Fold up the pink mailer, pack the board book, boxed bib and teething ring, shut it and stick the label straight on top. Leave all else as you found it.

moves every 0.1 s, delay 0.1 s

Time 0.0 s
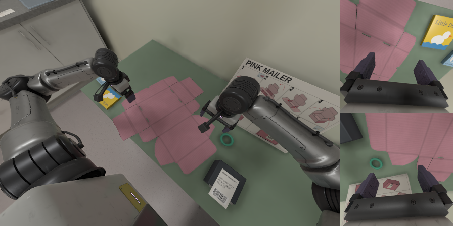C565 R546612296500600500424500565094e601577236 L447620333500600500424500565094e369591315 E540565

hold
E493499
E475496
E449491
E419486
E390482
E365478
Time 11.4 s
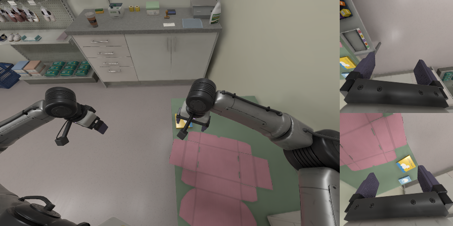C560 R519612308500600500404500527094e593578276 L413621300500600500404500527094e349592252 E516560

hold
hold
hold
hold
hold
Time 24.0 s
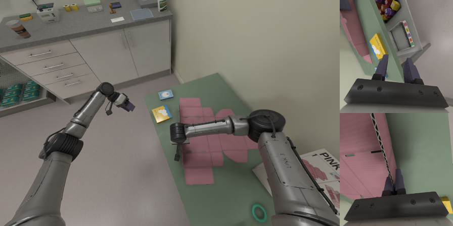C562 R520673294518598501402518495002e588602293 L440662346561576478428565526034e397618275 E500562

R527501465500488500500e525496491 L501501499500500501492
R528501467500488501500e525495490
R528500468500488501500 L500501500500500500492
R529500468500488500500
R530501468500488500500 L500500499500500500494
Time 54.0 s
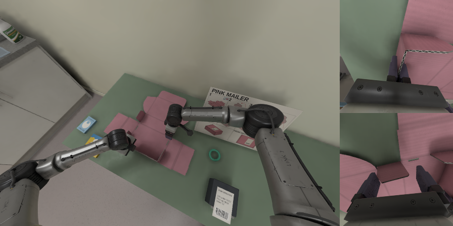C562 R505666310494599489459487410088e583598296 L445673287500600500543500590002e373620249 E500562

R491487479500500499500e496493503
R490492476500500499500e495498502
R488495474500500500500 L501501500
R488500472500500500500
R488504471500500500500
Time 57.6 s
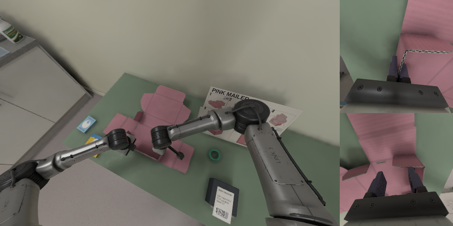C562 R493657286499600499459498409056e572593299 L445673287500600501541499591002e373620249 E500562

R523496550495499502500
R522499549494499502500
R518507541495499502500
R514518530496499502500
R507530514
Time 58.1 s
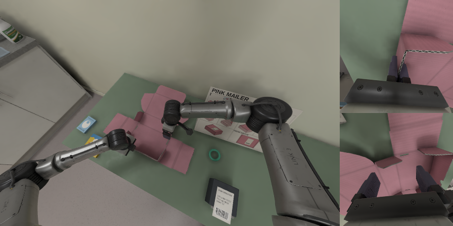C562 R503654309496599489460488409088e583590298 L445673287500600501542499591002e373620249 E500562

R502535503
R499525498
hold
hold
hold
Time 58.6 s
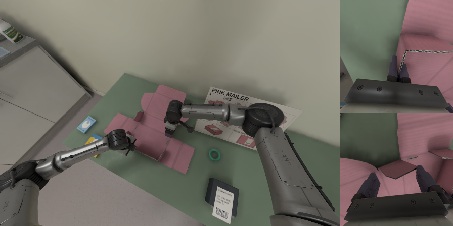C562 R505664313494599485461484409088e583597296 L445673287500600501542499591002e373620249 E500562

R500507492503502499500e500499500
R498505483
R496500480504502499500
R494493482
R493489483
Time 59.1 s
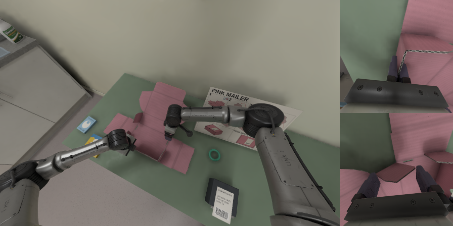C562 R504665307494599487459486410088e583597296 L445673287500600501542499591002e373620249 E500562

R492491481501500499500
R491493480502500499500
R491495480
R491498480501500499500
R491501480501500499500
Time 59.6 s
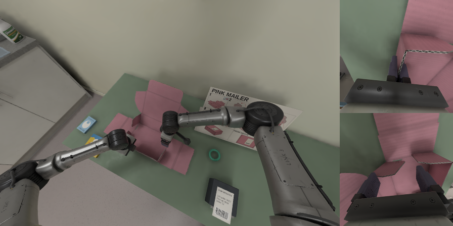C562 R500661298496599491458490410088e581595297 L445673287500600501543499591002e373620249 E500562

R491504480502500499500
R491506481502500499500
R492508482502500499500e488505501
R494509485502500499500e489504501
R496510490503500499500
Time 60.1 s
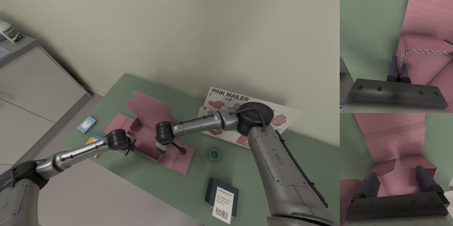C562 R495662288498600495458495409088e575597298 L445673287500600501543500591002e373620249 E500562

R499510495504500498500
hold
hold
hold
R500509496 L500501500500499500522
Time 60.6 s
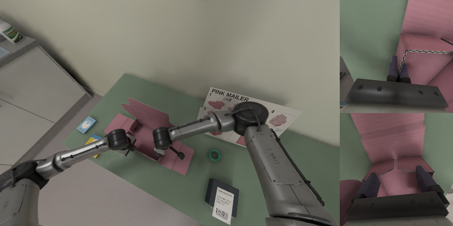C562 R494663286500600500458500409087e572597298 L445673287500600500543500590002e373620249 E500562

R500511497
hold
L500497499
L500477498
L497458501499498499492
L488463512495489498492
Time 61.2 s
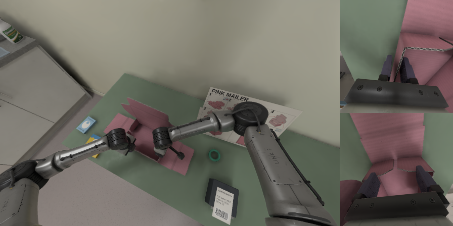C562 R494663286500600500458500409087e572597298 L445670288500600500542500591024e373619249 E500562

L478479524490479497500
L473492533486473495500
L471499536485470494500
L470503537485469495493
L470504537485469495500
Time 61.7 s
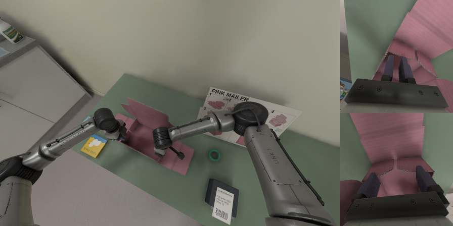C562 R494663286500600500458500409087e572597298 L435659301510598484507516599016e371613252 E500562

L470505535485469495500
L468508533485469495500
L466512529485470495500
L464516525485470495497
L463520523485469495500
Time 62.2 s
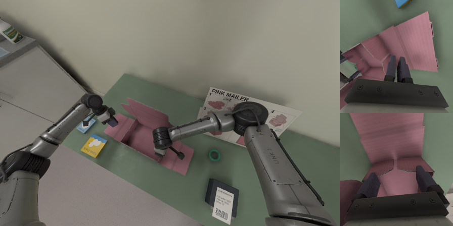C562 R494663286500600500458500409087e572597298 L418662320534589469457544579009e375614257 E500562

L463523521486470496497
L467526518487474497500
L475527513490479497500
L494524502494488499500
L510518493498496500540
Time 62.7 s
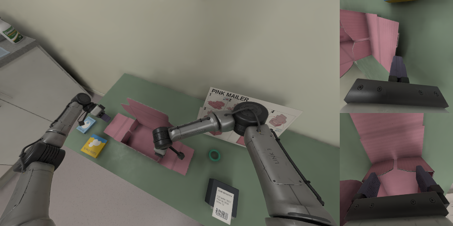C562 R494663286500600500458500409087e572597298 L400675332559576472432565534000e385618267 E500562

L520503488499500499540e493505489
L521487486498501496540e487500486
L519474488498501495540
L518468489498500495540
L522469487498500497540
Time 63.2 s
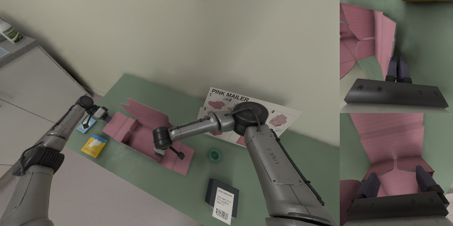C562 R494663286500600500458500409087e572597298 L409671328562573471434568531010e381618261 E500562

L525472486499501499540
L528477484500501499536
L531482483
L532487482
L533491482500500501500
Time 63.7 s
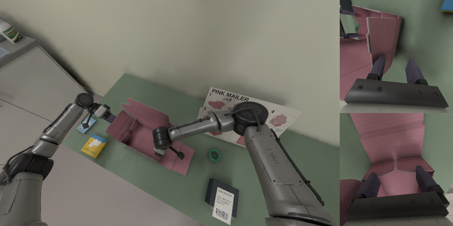C562 R494663286500600500458500409087e572597298 L422657322564571470436571531055e375617255 E500562

L533498481501500503500
L533505482502500506500
L528511484506500513500e500499500
L522513488510500520500
L516512490512500524500
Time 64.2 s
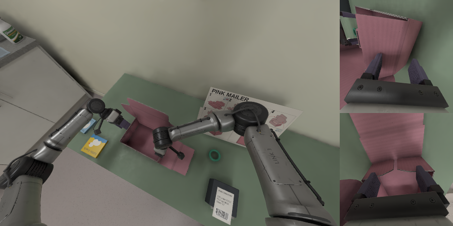C562 R494663286500600500458500409087e572597298 L439657313556579474429562534064e375618253 E500562

L513510491512501525500
L509508493511501525500
L506511495511500524500
L505516496510500521500
L504521497508500517492
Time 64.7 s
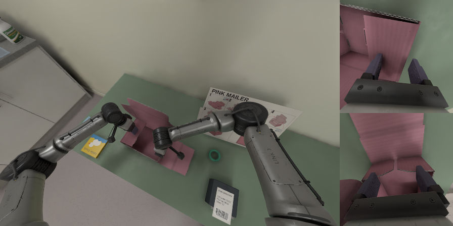C562 R494664286500600500458500409087e572597298 L445662310515599493411517543064e378617258 E500562

L499522498506500513500
L494521500505500510500
L491520501504500510500
L489518503504500510492
L489513503504500508500
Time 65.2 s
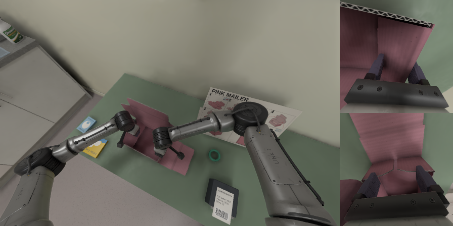C562 R494664286500600500458500409087e572597298 L444672311491600504410490543056e383621260 E500562

L489508503503500505492
L493504500501500503500
L494502500500500502492
hold
L494502500500500501492
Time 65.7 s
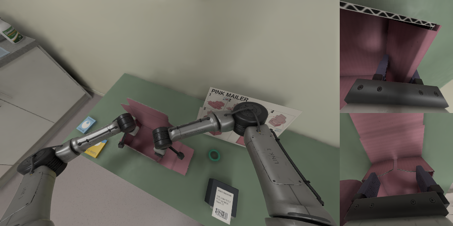C562 R493664286499600500458500409087e572597298 L442676312484598508411482543035e383622261 E500562

R501511497
L495503500501500502492
hold
L497503498501500503492
hold
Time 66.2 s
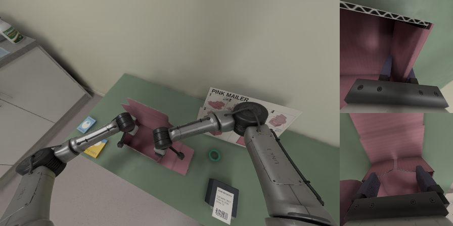C562 R494664286500600500458500409087e572597298 L441675313485599507411483543023e383621260 E500562

L500504497501500502493
hold
L500504497501500503493
hold
hold
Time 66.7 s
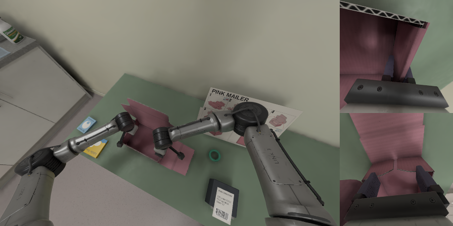C562 R494664286500600500458500409087e572597298 L441675313487599506411485543015e382621260 E500562

L500504497502500505500
L500504497501500502508
L501505497499500498500
L501505497497500495500
L501506496496500493497
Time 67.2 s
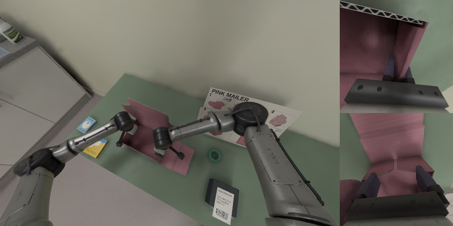C562 R494664286500600500458500409087e572597298 L441675313491600504410490543013e382621259 E500562

L501508497497500494500
L500507498
L500508498500500500496
L500512498
L500514498500500500509
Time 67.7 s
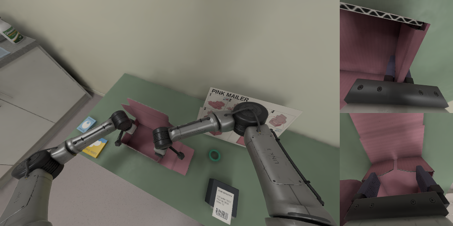C562 R494664286500600500458500409087e572597298 L441677313500600500410500543009e381622258 E500562

hold
hold
L500513497
hold
hold
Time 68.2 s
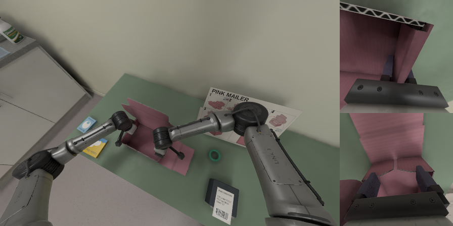C562 R494664286500600500458500409087e572597298 L441678313500600501410500543018e381622258 E500562

hold
L500512497
L500515497
L500519497
L500521497
hold
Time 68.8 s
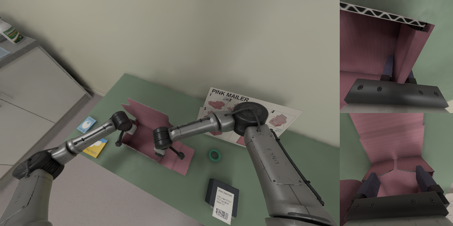C562 R494664286500600500458500409087e572597298 L441678313500600501410500543018e381622257 E500562

L500516496
R501501498500500500500 L501501498500500500500
L501501498
hold
hold
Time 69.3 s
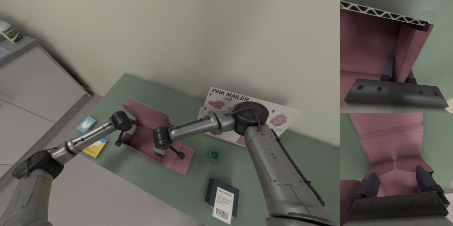C562 R494663286500600499458499409088e572597298 L441677313500600502410499543018e381622258 E500562

hold
R499500500 L501504497499500499492
R498500501 L500506496498500499500
R497499501 L500506495
R498496501500500500492
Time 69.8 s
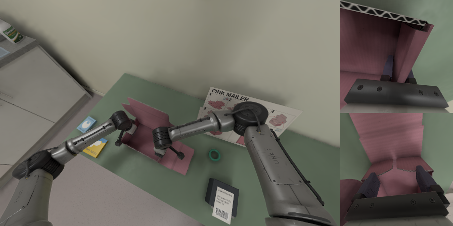C562 R493663286500600500458499409088e572597298 L441678313501600500410500543018e381622258 E500562

R501482500499503501500
R507470499498507503500 L499506495500499500500
R517478499496515508500 L494506490500493500496
R525495499494522512500 L488506485499486500500
R529506498492526514492 L486506481499481500500
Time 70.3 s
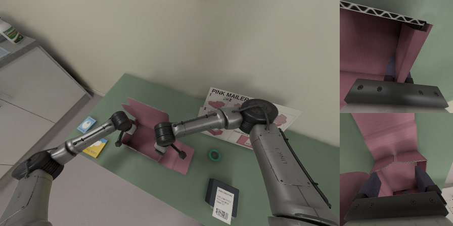C562 R496654287494600497448495415080e579594298 L440678312500600500408500540009e380622256 E500562

R529508499492527515500 L487506482499481500500
R529508500492527515492e554514470 L492506488499488500497
R529507501493527514500 L497506494499496500497
R530506502493527514492 L499506496499499500497
R529506501492527514500
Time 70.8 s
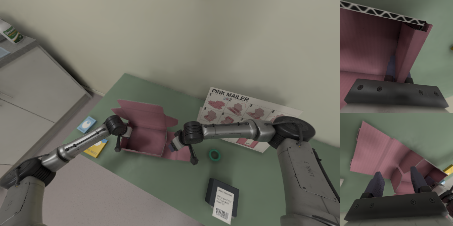C562 R511657288465594494419467451064e608602283 L436678306500600500401500517009e376622251 E500562

R529507501492527514492
R529507502493527514500
R530506502493527514492
R528505502493524514500
R518504500496515509492
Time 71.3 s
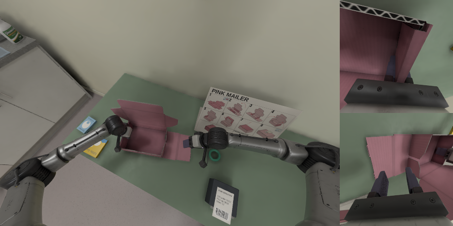C562 R527659289442581506419442499040e630606261 L435678306500600500401500517009e376621251 E500562

R506502500499506503500
R499501499500501500492
hold
R500501499500500500492
R500500499
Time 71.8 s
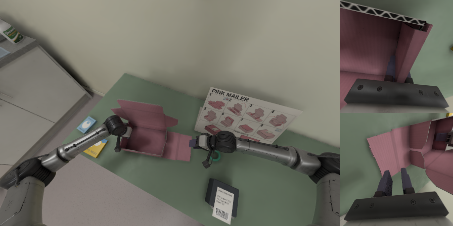C562 R532660290437577511424436513024e635606254 L435678306500600500401500517009e376622251 E500562

R500500499500500500493
hold
R501500499500500500497
hold
R503506497 L500506496499500499500
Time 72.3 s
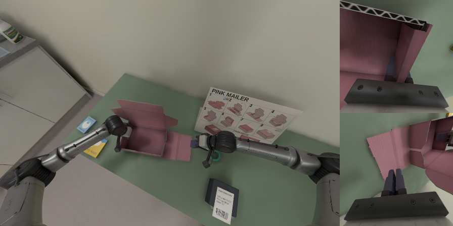C562 R532660290436576511425435513001e635606254 L435678306500600500401500517009e376622251 E500562

R511519495e504499493 L500506497499500498500
R518530493 L499506497499500496500
R519533493499501500500 L499506497499500496500
R514528494 L499506497499500496500
R507515496 L500506497499500496500
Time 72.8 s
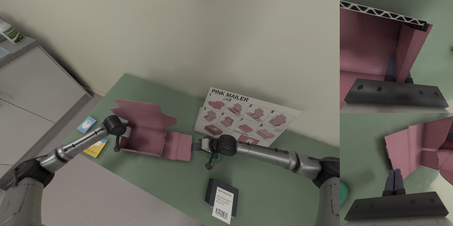C562 R537671288436576511425435513001e636607251 L435678306504600500402504517009e375621250 E500562

R502508499 L500506497499500496500
R499514499
R493518500
R480511502
R472496504501500501540
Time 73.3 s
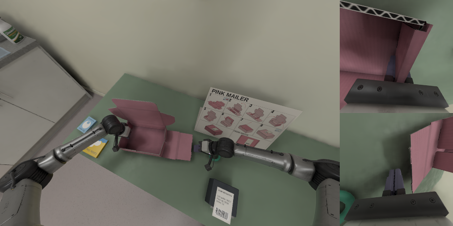C562 R538679288436576511425435514001e635611250 L435678306509600499402509517009e374621249 E500562

R476480504501500505540 L501507496500500503500
R483469503501501508540e500495506 L501507496500500505500
R484465502501501506540e500493508 L501507496501500506500
R481467502501500502540 L501507497500500505500
R477470503500499500540 L501507497500500503500
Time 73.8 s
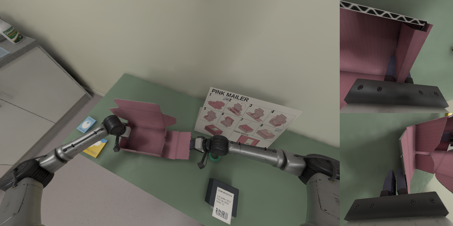C562 R526669290431571513430429513012e631612255 L435678306503600500401503517009e375621250 E500562

R474475504500500500540
R469480505500500500535
R467486505
R465491506
R465497506499500498500
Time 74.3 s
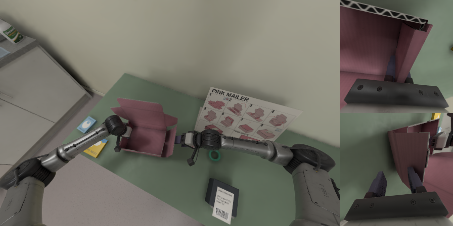C562 R511656292431571513430430513057e622615265 L435678306501600500401501517009e376622251 E500562

R465503506499500494500e462508526
R468508505498500488500
R475512503496500481500
R481512502495500475500
R487510501495500473500
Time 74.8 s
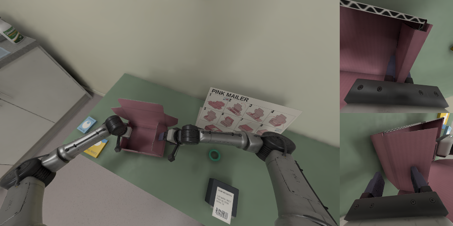C562 R494658296444582510419443515065e601619279 L435678306500600500401500517009e376622251 E500562

R490508501495500473500
R494509500495500473500e452484524
R495512500495500475500
R497518500496500480500
R499522499497500485492
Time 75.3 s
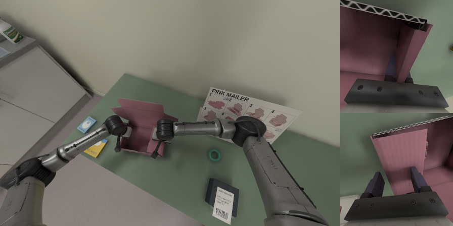C562 R489663297488599502402488518065e576612292 L435678306500600500401500517009e376622251 E500562

R504522497498500488500
R508519497498500489500
R511518497498500489500
R512516497498500490492
R513511496498500493500
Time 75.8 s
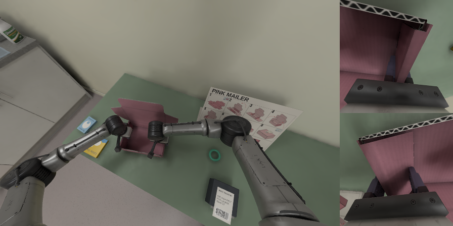C562 R491673296511599498402511518057e566614292 L435678306500600500401500517009e376622251 E500562

R511506497499500496492
R507503497499500498500
R504502498499500498492
hold
R506502498500500499492
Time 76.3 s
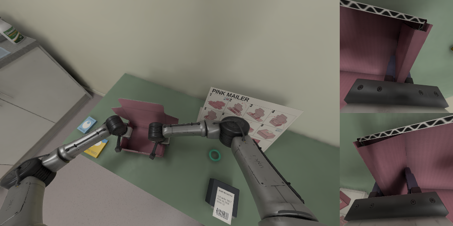C562 R493676296518598497403518517037e565614292 L436678306500600500401500517009e376622251 E500562

hold
R505502498499501498492
hold
R503503499499500497492 L499507497
hold
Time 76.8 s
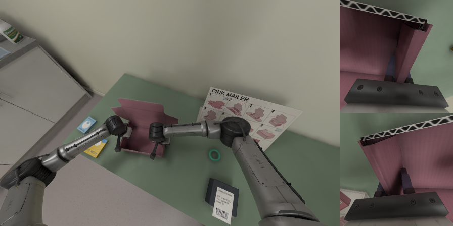C562 R494676296516599497403517518025e567614292 L436678306500600500401500517009e376622251 E500562

R501503499499500497492
hold
hold
R500503499499501497500
R500503499499501497493
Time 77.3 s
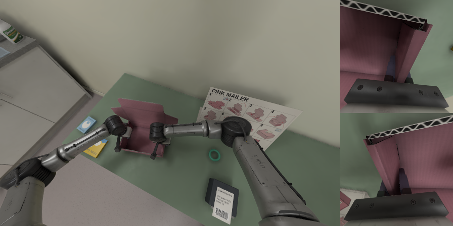C562 R494675296516599498403516517016e567614292 L435678306500600500401500517009e376622251 E500562

hold
hold
R500504499500501499497
R499504499501501504500
R499505499501501507500
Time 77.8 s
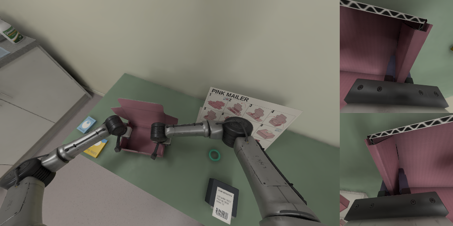C562 R494675296511599498402511517013e569615291 L435678306500600500401500517009e376622251 E500562

R499506499501501507497e510502497
R500509499500501503500
R500509499500500500500
R501509499
R501511499500500499506
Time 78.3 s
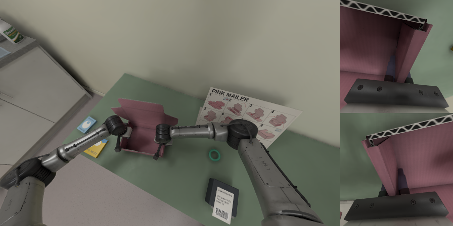C562 R493678296499600500402499518012e574617290 L435678306500600500401500517009e376622251 E500562

hold
R501512499
hold
hold
R501512498
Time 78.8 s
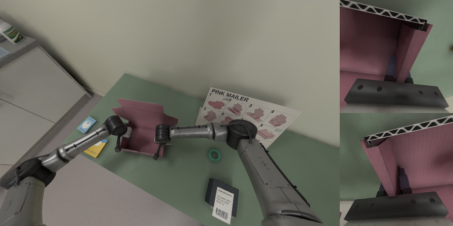C562 R493678296500600501402500517018e574617290 L435678306500600500401500517009e376622251 E500562

R501513498
R501515498
R502517498
hold
R502516498
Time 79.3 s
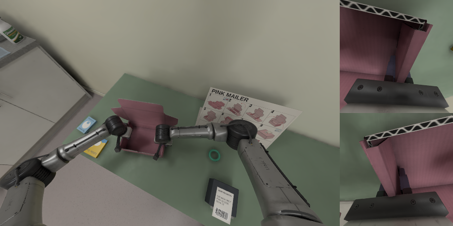C562 R493678296499600501402499517018e574617289 L435678306500600500401500517009e376622251 E500562

R502510498
R502500498499501499512
R502482498
R501462499
R500450500e503474512
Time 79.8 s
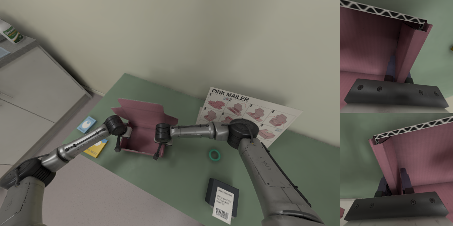C562 R494673296500600500402500518028e574616290 L435678306500600500401500517009e376622251 E500562

R500454499e502474511
R500471498
hold
hold
hold
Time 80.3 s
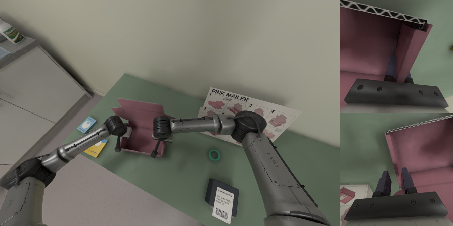C562 R494657296500600500402500518030e575607294 L435678306500600500401500517009e376622251 E500562

hold
hold
R500501498
hold
R501501498
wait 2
